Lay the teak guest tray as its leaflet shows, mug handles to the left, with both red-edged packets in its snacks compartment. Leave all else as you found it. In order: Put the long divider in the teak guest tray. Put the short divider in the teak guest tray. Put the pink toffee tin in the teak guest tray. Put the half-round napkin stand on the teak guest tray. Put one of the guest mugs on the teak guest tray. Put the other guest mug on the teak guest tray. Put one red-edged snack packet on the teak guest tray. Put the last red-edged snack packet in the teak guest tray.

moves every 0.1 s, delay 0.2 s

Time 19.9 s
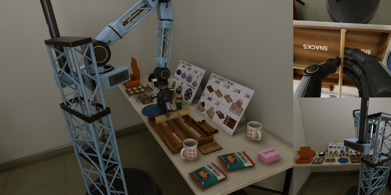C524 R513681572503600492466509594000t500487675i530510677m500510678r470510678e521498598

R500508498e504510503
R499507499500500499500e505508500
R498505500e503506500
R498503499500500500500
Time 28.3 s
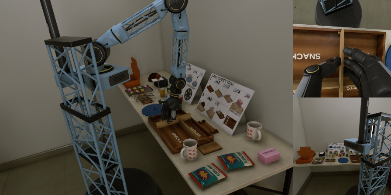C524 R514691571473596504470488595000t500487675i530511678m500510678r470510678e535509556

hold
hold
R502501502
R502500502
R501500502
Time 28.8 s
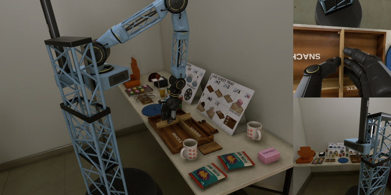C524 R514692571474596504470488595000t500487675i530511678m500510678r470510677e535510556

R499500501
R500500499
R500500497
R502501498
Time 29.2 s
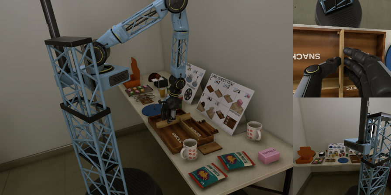C524 R514691572474596504470488595000t500487675i530511678m500510678r470510677e535509557

R503501499
R502501501t500524488m500481490
R501502502
hold
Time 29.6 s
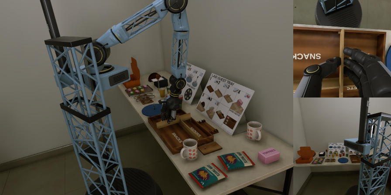C524 R514691571473596504470488595000t500487675i530510678m500510678r470510677e535509556

R501503501
hold
R501503500
hold
hold
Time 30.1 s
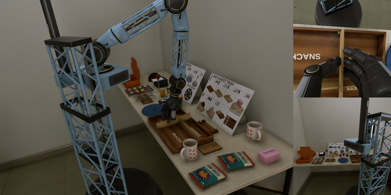C524 R514692571473596504470488595000t500487675i530511678m500510678r470510677e535510556

R500499500501500499500
R499496499501501498500
R499497499501501498500
hold
hold
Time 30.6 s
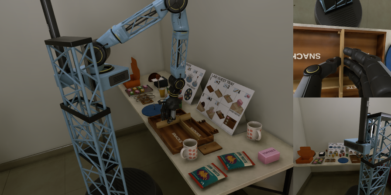C524 R514691571475597505470487594000t500487675i530510677m500510678r470510678e535509555

R500499500
hold
R500500500499500501500
R499501499498500502500
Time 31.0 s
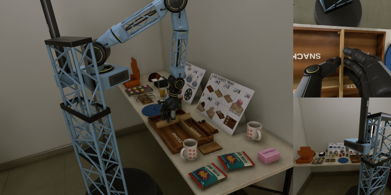C524 R514691571476597506470487595000t500487675i530510677m500510678r470510678e535508555

R500502500
R500503500
R500504500
R500504500
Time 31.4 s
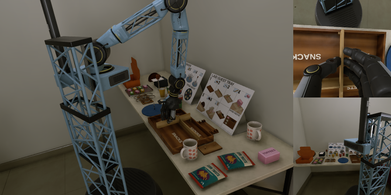C524 R514691571474597504470488595000t500487675i530510677m500510678r470510678e535509557

hold
hold
hold
R500504500
R500508500
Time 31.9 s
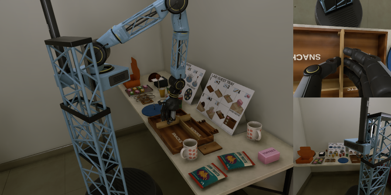C524 R514692571474597504470488595000t500487675i530510677m500510678r470510678e536510557

R500509500
R500508500
R499506500
R499505500
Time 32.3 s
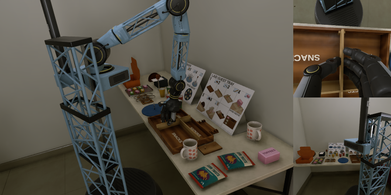C524 R514695571474597504470488595000t500487675i530510677m500510678r470510678e537513557

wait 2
R500501500t500518492i500488495m500485493r500488495
R500500500t500506498i500496499m500495498r500496499
Rt500499500i500501500m500501500r500501500
hold
Rt500499500
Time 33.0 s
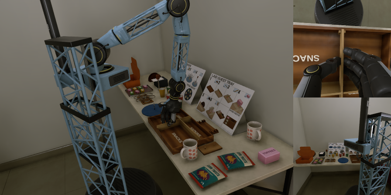C524 R514697571474597504470488595001t500486675i530511678m500511678r470511678e537514558

Ri500501499m500500499r500501499
Rt500497500i500503500m500503500r500503500
R500496500t500498500i500502500m500502500r500502500
R500487500t500494499i500505500m500507500r500506500
R502476498t500491500i500508500m500509500r500508500
R508467492500503499500t500489500i500511500m500511500r500511500
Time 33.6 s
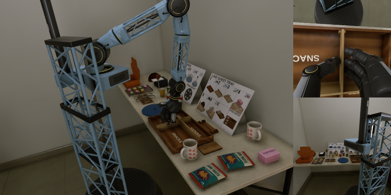C524 R514697571474597504470488595006t500484676i530513677m500513678r470514678e537514558

R518467484499507498500t500487501i500513501m500512500r500512500
R530477473498511497500t500487500i500513500m500512500r500512500
R539489465497514497500t500487500i500513500m500512500r500513500
R543496462497516496500t500487500i500512500m500512500r500512500
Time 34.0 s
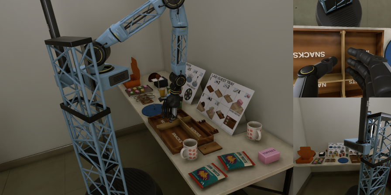C524 R517685568476597505474489596027t500474676i530524678m500524678r470524678e531502552

R543497461497517495500t500487500i500512500m500512500r500512500
R543497462496516495500t500487500i500512500m500512500r500512500
R543497462496516495500t500487500i500512500m500512500r500512500
R544497463496516495500t500487500i500512500m500512500r500512500e498501488
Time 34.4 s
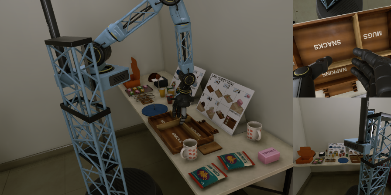C524 R535681554483598505495494600056t500459676i530538678m500538678r470538678e528499540

R543497462497516495500t500487500i500512500m500512500r500512500e499502489
R543496462497516495500t500487500i500512500m500512500r500512500e500504491
R543497462496516494500t500487500i500512500m500512500r500512500e500505491
R543497463496516494500t500488500i500512500m500512500r500512500e502507493
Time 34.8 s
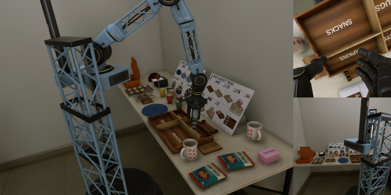C524 R553680538490599504518498598084t500445676i530552678m500552678r470552678e528499534

R543497463496516495500t500492500
R543496463496516495500
R543496462496516495500
R543497462496516494500
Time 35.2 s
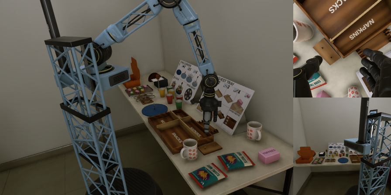C524 R571679523498600501540500592110t500432676i530566678m500566678r470566678e528502530

R543497462496516494500
R543497463496516495500
R543497463496516495500
R543496463496516495500
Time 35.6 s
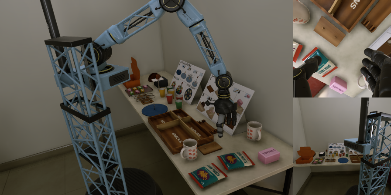C524 R590677508504600496560501580113t500431676i530567678m500567678r470567678e531508529

R543497462496516494500
R543497463496516495500
R543501463495515496500
R542510464495515497500
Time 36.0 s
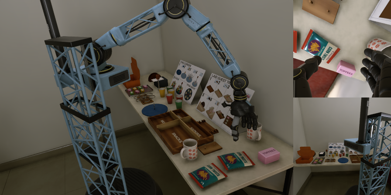C524 R608676493509599490577499564113t500431676i530567678m500567678r470567678e535517529

R540518466494515498500
R536522468494514498500
R531521473495511498500
R520518481497507498500
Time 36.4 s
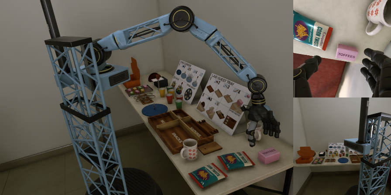C524 R626679478510598482589500545113t500431676i530567678m500567678r470567678e541535530

R511514490498504499500
R504508496
hold
hold
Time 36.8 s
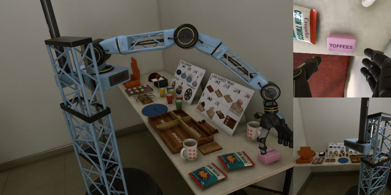C524 R636686471508597477594500534113t500431676i530567678m500567678r470567678e544554529

hold
R496504505500502500500t500506500i500497500m500498500r500498500
R493509510500504500500t500509500i500494500m500495500r500494500
R493516510500504500500t500512500i500490500m500491500r500491500
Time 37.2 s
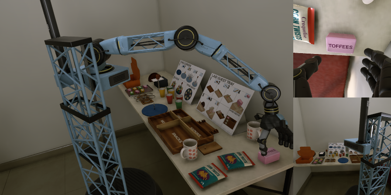C524 R636687470509597476594500534113t500431676i530567678m500567678r470567678e544555529

R496521506t500509500i500489500m500489500r500489500
R498521502i500488500m500488500r500488500
R500515500t500504500i500489500m500488500r500488500
R500507500t500492500i500495500m500495500r500495500
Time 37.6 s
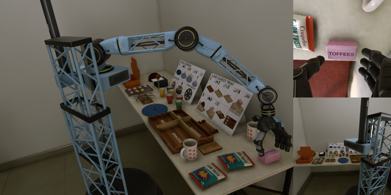C524 R634693474508597476595500530096t500441676i530559678m500560678r470560678e544557531

Ri500501500m500501500r500495500
Rt500508500i500496500m500496500r500496500
Rt500526498i500487499m500487499r500488499
Rt500537495i500481498m500481498r500483498
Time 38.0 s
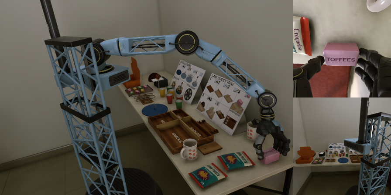C524 R634697474508597476595500530091t500437676i530551678m500552678r470550678e544561531

Ri500481498m500481498
Rt500532495i500477497m500477497r500489498
Rt500527496i500478497m500477497r500496499
Rt500523497i500481498m500481498r500501500
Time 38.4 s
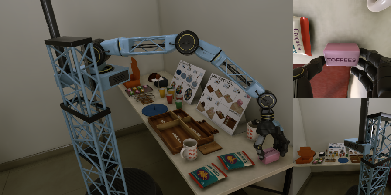C524 R634697474508597476595500530084t500445676i530551678m500552678r470537677e544561531

Rt500520498i500484498m500483498r500504501
Rt500517499i500485499m500485499r500505502
R500499500t500516499i500484499m500483499r500504501
Rt500515499m500484499
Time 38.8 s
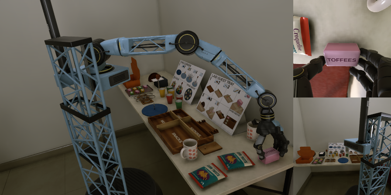C524 R634697474508597476595500530084t500445676i530551678m500552678r470533676e544561531

Ri500485499
Rt500517499
Rt500519498i500484498m500484498
R500493501r500499500
R499484502
R496472507500498500500
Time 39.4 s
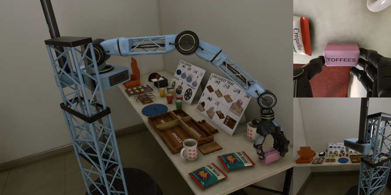C524 R634697474508597476595500530084t500444676i530550678m500551678r470536677e544561531

R489463515500495500500
R484457523500493500500
R479456529500491501500e493438523
R476463534500489501500
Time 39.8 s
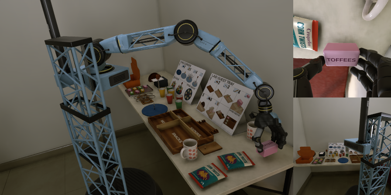C524 R631685477509597476594499534084t500444676i530550678m500551678r470536677e544548534

R472476541500486501500
R468489545500485501500
R466498547500484501500
R467501548500484501500t500518499i500485499r500501500
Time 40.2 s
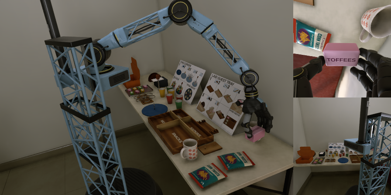C524 R620672492513596477587500550084t500444676i530550678m500551678r470536677e540524542

R466501548500484501500
R466501548500484501500
R467502548500484501500
R467502548500484501500
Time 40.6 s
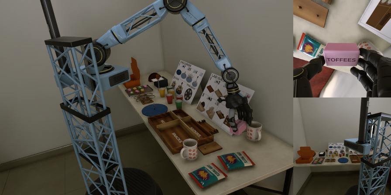C524 R606672511518596480573500568084t500444676i530550678m500551678r470536677e535510550

R467502548500484501500
R466502547500484500500t500519498i500484498r500499500
R466503547501484500500
R467502547500484501500
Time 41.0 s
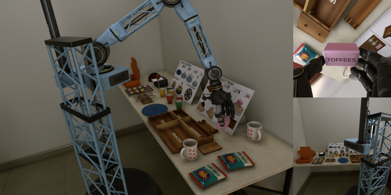C524 R592673530522596484555501583084t500444676i530550678m500551678r470536677e531502558

R467502547500483501500
R467502549500483501500
R466502547500484500500
R466503547500484500500
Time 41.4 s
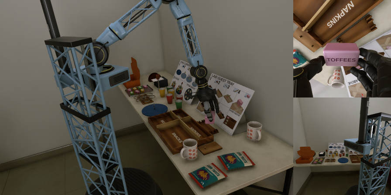C524 R578675550525596490534501594084t500444676i530550678m500551678r470536677e528498568

R467503547500484500500
R467502547500484501500e492497530
R467502546500484501500t500518499i500485498r500501500
R467502547500484500500
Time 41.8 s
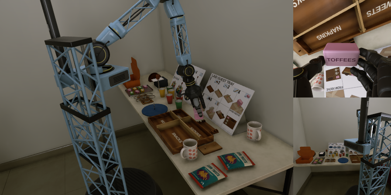C524 R565676566527596494514502599084t500444676i530550678m500551678r470536677e525496582

R467503548500484500500
R467502546500484500500
R469502543500485501500
R475504535500487501500
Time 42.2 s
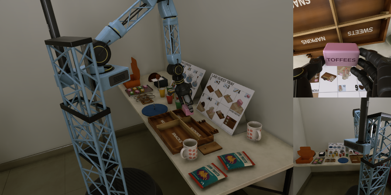C524 R549677588528596501488502599084t500443676i530550678m500551678r470536677e520495597

R484507524500492500500t500520498r500499499
R491507512500496500500
R496504504
hold
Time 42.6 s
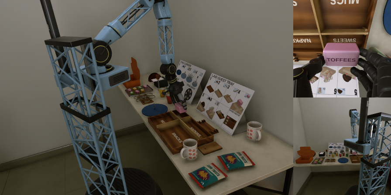C524 R540678600527596505474503596084t500443676i530550678m500551678r470536677e514497610

hold
R499506501502499500500
R498514502e512514494
R499523501502499500500
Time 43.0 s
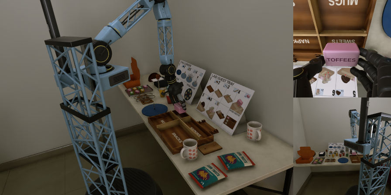C524 R539680601527596505473503596084t500444676i530550678m500551678r470535676e514498612

R499527501
R499525500
R500520500
R500513500
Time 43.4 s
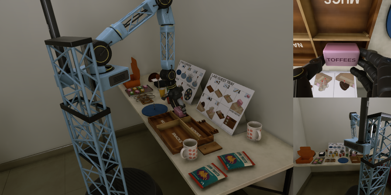C524 R539688602527596508471500596084t500444676i530550678m500551678r470535676e520506611

R500508500
R500504500
hold
hold
